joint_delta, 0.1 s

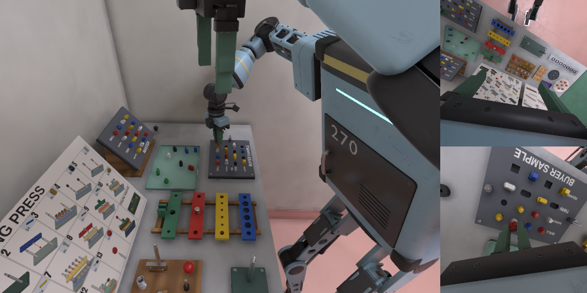R joints 0 98 -18 114 89 -55 2, 299 -480 65, -6 9 -99, -34 94 11, 15. L joints 135 4 -73 69 -69 115 -105, 433 -13 522, 0 0 -100, 0 100 0, 110. Torso joints 470. Base. Camera 511 327 632, -21 -78 -58, -97 25 2

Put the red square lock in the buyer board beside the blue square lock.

R528586378534556616560485 B500500500
